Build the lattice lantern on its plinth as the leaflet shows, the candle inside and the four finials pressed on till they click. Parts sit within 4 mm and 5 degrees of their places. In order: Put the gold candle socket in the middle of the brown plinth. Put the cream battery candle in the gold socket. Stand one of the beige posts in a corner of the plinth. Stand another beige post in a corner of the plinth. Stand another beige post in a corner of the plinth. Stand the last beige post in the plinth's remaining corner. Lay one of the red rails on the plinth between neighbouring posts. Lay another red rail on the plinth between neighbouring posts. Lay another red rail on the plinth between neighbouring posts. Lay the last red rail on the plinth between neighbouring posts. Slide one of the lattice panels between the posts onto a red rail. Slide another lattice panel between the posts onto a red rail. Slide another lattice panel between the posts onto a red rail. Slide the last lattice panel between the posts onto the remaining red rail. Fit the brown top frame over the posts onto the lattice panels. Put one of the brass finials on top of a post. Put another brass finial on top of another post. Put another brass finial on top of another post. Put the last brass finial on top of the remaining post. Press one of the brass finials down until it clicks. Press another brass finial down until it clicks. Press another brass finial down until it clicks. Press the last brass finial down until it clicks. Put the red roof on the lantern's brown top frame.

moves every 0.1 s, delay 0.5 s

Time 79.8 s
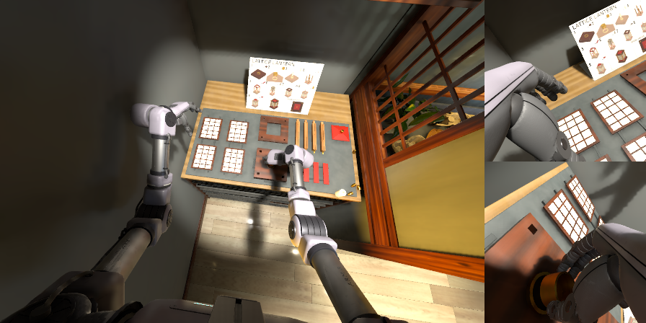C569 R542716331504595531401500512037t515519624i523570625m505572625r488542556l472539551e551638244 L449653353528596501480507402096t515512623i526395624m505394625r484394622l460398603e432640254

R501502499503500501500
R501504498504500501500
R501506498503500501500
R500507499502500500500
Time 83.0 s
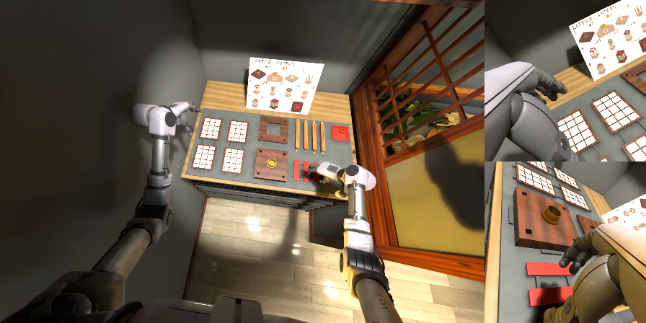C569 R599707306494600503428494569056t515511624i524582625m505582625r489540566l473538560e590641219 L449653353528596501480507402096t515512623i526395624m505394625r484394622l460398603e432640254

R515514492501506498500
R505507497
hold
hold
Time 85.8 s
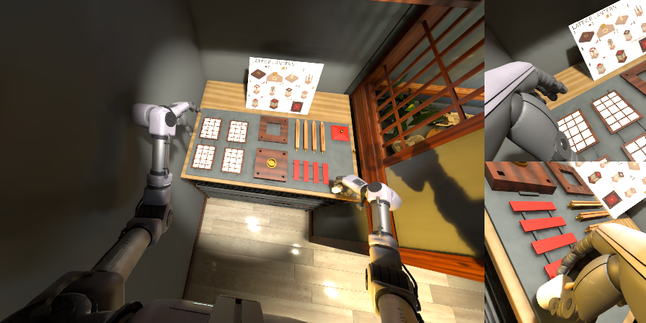C569 R627714294498600498457501590028t514524624i522566625m505568625r489540562l473538556e601636210 L449653353528596501480507402096t515512623i526395624m505394625r484394622l460398603e432640254

R441488528500490501500r500501499l500501498
R441488526501490500500
R439487527501491499500
R439489526502491498500
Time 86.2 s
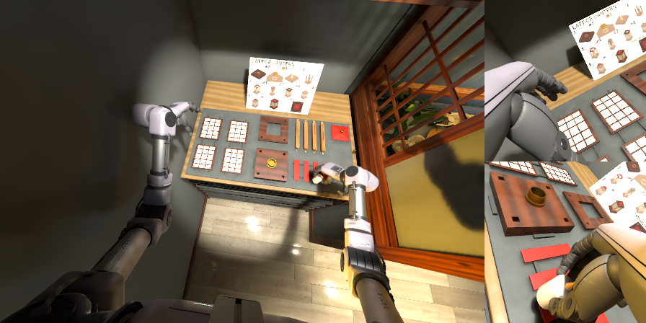C569 R598709309493600494441501581028t514524624i522566625m505568625r488541558l473538553e588641221 L449653353528596501480507402096t515512623i526395624m505394625r484394622l460398603e432640254

R441492523503492497500
R446499519504493497500
R456505515504494497500
R474507508503496497500
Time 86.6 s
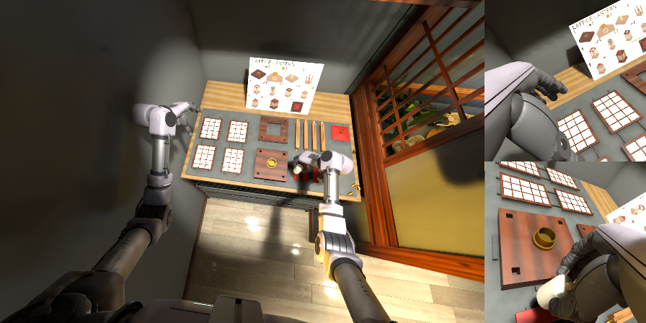C569 R572704320493600494429500571028t514524624i522566625m505568625r488542557l472540551e571642232 L449653353528596501480507402096t515512623i526395624m505394625r484394622l460398603e432640254

R488507504t503526492i499488496m500486494r500501499l500501500
R497505501t503524493i499489497m500487495l500501499
R499501500501500500500t503522493i499490497m500488495
hold
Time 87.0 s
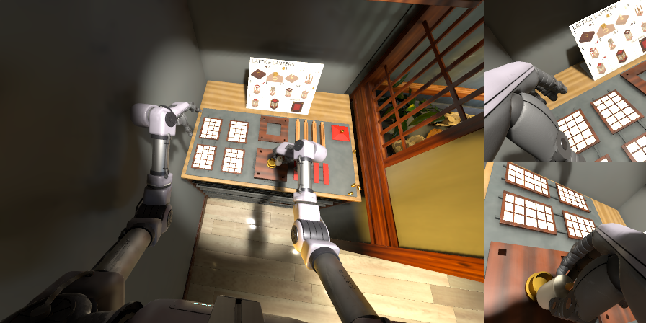C569 R550702329497600497422500563028t514524624i522566625m505568625r488542556l472540551e553640241 L449653353528596501480507402096t515512623i526395624m505394625r484394622l460398603e432640254

Rt503522494
hold
hold
hold
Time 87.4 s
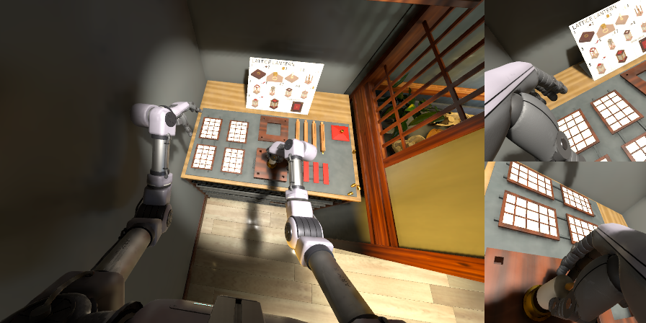C569 R542704332500600499420501560028t515524624i522566625m505567625r488543556l472540551e548638243 L449653353528596501480507402096t515512623i526395624m505394625r484394622l460398603e432640254

R501500500
hold
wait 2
R500502501
R500504501501500499500
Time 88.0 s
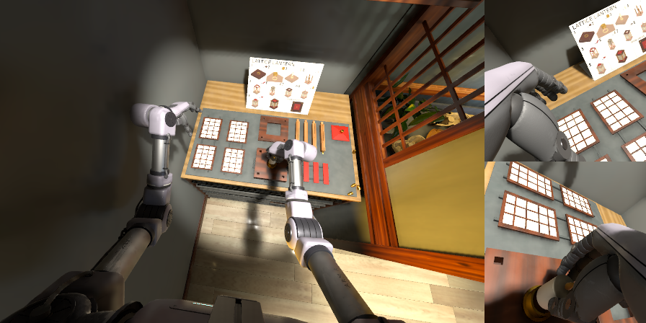C569 R542704331500600500420500560028t515523624i522566625m505567625r488543556l472541550e548639243 L449653353528596501480507402096t515512623i526395624m505394625r484394622l460398603e432640254

R500506501
R500509500
R500510500
R500511500
R500511500501500500500
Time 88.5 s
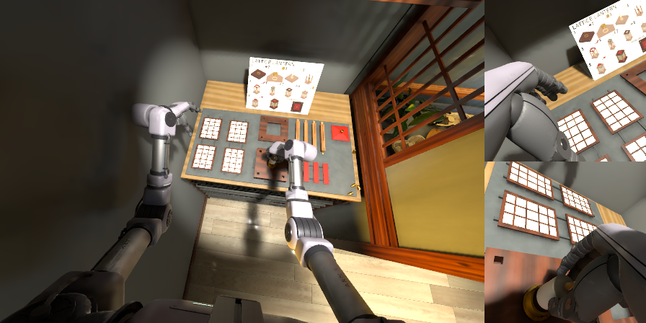C569 R543705332500600500420500560028t515523624i522566625m505567625r488543556l472541550e548638243 L449653353528596501480507402096t515512623i526395624m505394625r484394622l460398603e432640254

R500510500
R500508500
R500505500
R500503500
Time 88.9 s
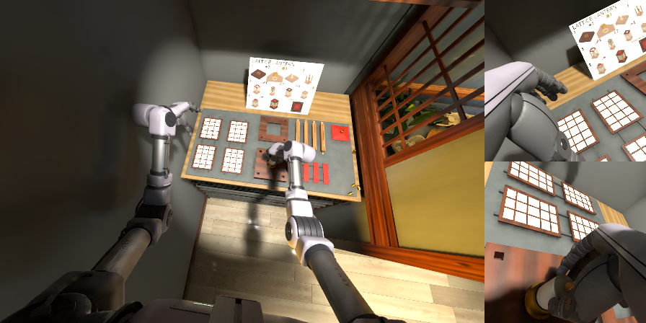C569 R543708332501600501420500560028t515523624i522566625m505567625r488543556l472541550e548638244 L449653353528596501480507402096t515512623i526395624m505394625r484394622l460398603e432640254

hold
Rt501526492i499488497m500487495
Rt502529491i499487496m500486494
Rt501523494i499490497m500488496 L500502499500501500500
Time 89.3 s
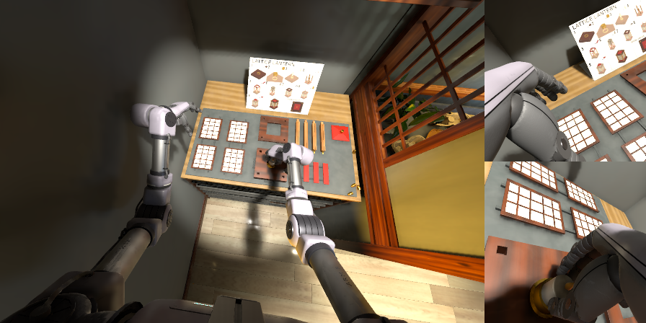C569 R543713332501600502420500560028t515523624i522566625m505567625r488543556l472541550e549637245 L449653353528596501480507402096t515512623i526395624m505394625r484394622l460398603e432640254

Rt501508499i500497499m500496499 L503509497500504501500
Rt501500500i500501500m500501500 L506520494500509503500
Rt501500500 L510536488501516505500
Rt501500500i500501500m500501500 L513549483502521507500
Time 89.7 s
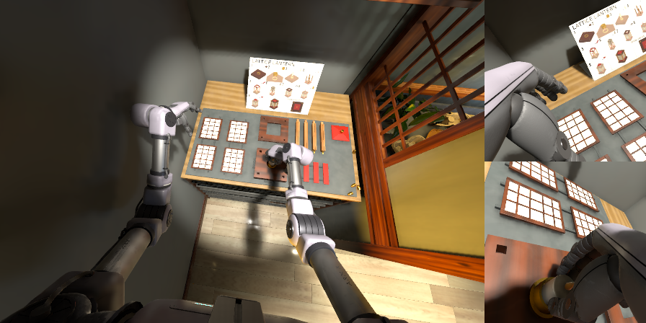C569 R543713332501600502420500560028t515523624i522565625m505567625r488543556l472541550e549637245 L449653353528596501480507402096t515512623i526395624m505394625r484394622l460398603e432640254

Rt500499500i500501500m500501500 L515555480504524507500
R500498500t500497500i500503500m500503500 L517558478505525506500
R500490500t500494500i501508500m500507500r500499503l500499503 L516559476506524505500
R499482499t500492500i501511500m500510500r500497506l500499504 L516558476507523504500
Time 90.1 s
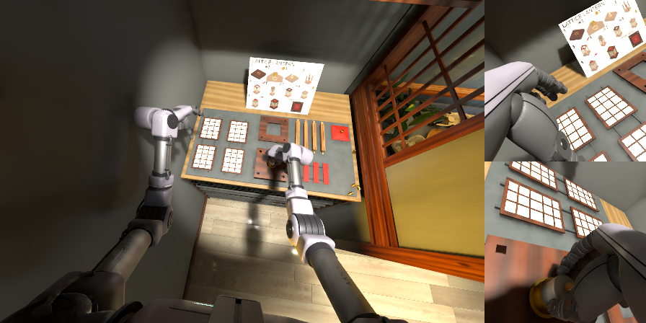C569 R543713332501600502420500560031t515522625i522567625m505568625r488543556l472541550e549637245 L451660351525597498469506405096t515512623i526395624m505394625r484394622l460398603e433640253

R496474493500498503500i501509500r500497507l500499504 L515557475508522504500
R494471483501497505500t500497500r500499506l500499505 L513550476509519503500
R492476467502495506500i500502500r500500504 L511538481507513502500
R488485452502493507500r500500503l500499504 L506525487505508502500
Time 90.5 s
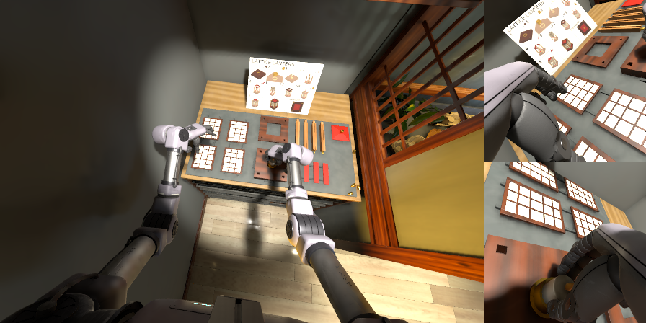C569 R543713332501600502420500560035t516520625i522569625m505571625r488543556l472540550e549637245 L458684341514599497437507423096t515512623i526395624m505394625r484394622l460398603e436644246

R487494442502492506500l500499502 L503512494
R488501438503493505500
R489504437503493504500 L500500500500501500500
R491504441502494503500
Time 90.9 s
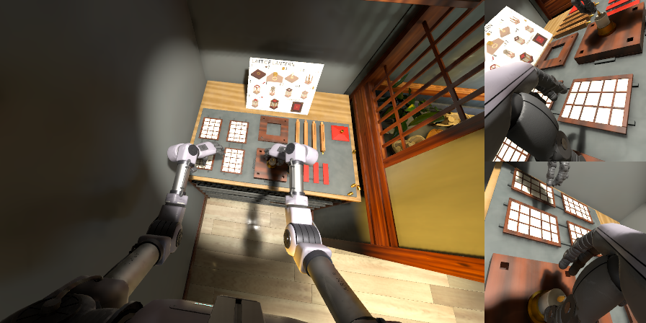C569 R541701327496600504419495558052t515513625i523579625m505580625r489540564l473539556e547641238 L464708331509599505416511447096t515512623i526395624m505394625r484394622l460398603e440647240

R493502456501496503500
R496502471501497502500
R498501487
R499500496
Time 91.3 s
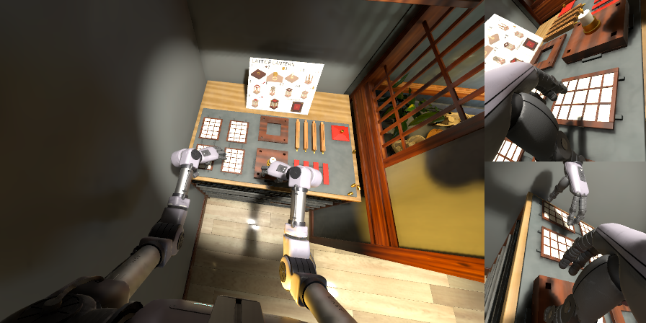C569 R536698305489599507414487549052t515513625i523580625m505580625r489540566l473538559e544650215 L465713329508599508413511451096t515512623i526395624m505394625r484394622l460398603e441648238

hold
hold
hold
hold
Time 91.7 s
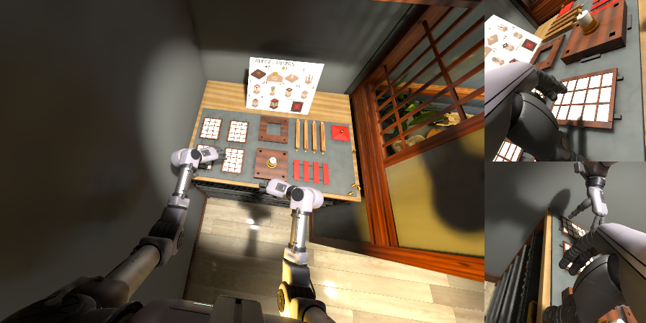C569 R533699284485598510411482543052t515513625i523580625m505580625r489540566l473538559e542651196 L465713329508599508413511452096t515512623i526395624m505394625r484394622l460398603e441648238

B503499498
B510497491
R501500501 B520494481
B530491471
L501499502 B539488462
B548485454
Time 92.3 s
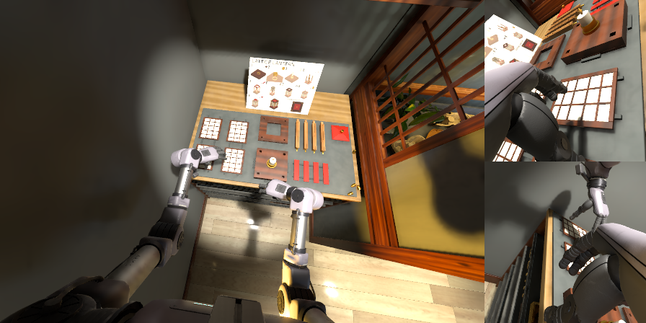C569 R532699284485598509411482543052t515513625i523580625m505580625r489540566l473538559e541651195 L465713329508599508413511452096t515512623i526395624m505394625r484394622l460398603e441648238

B554483449
B558481446
B561480442
B563479440
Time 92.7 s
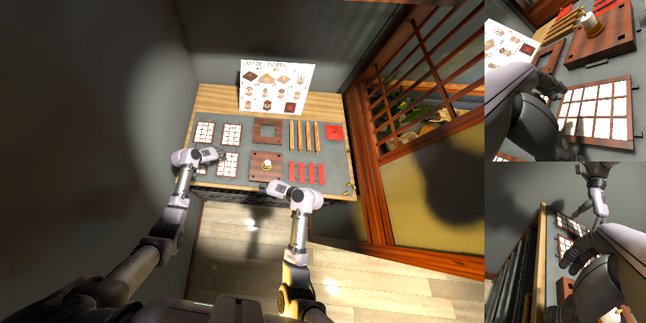C568 R531698291485598510412482544052t515513625i523580625m505580625r489540566l473538559e539650202 L465711337508599508412511454096t515512623i526395624m505394625r484394622l460398603e439646247

B562480440
B560481442
B554482448
B549484453
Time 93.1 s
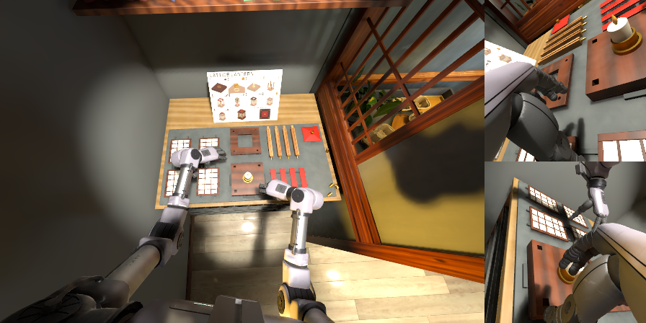C568 R536702292485598510413482545052t515513625i523580625m505580625r489540566l473538559e543654203 L470715339508599508411511455096t515512623i526395624m505394625r484394622l460398603e443650249

B541487461
B534490467
B524493477
B514496487
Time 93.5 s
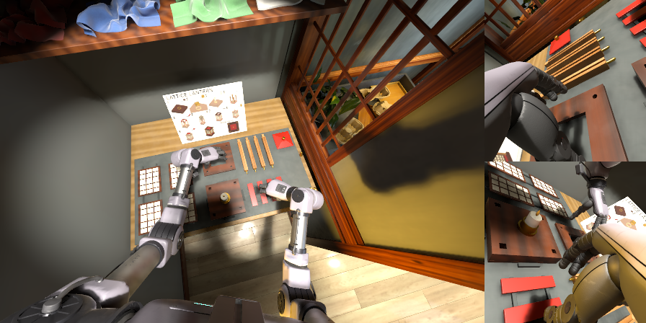C569 R534698286485598510413482546052t515513625i523580625m505580625r489540566l473538559e540650197 L468711334509599508411511455096t515512623i526395624m505394625r484394622l460398603e440646244

hold
hold
hold
hold
